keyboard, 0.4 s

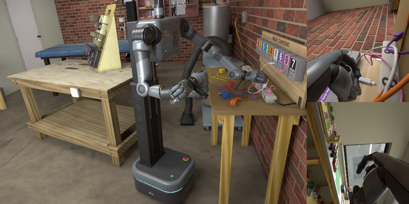R 41 383 881, -85 49 -21, -5 -47 -88, 16, tips 17 24 107, 26 69 109, 6 44 75, -13 40 67. L 690 491 1343, 87 37 -33, 4 60 80, 0, tips 14 -39 107, 24 -50 110, 6 -45 63, -14 -43 56. Base. Camera 1438, -3 39 92, 100 8 0

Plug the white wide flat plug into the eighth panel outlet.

R> x1 L> a2 r25 s1 l2 thumb -1 5 2 index 1 -4 4 middle 0 1 5 ring 0 1 4
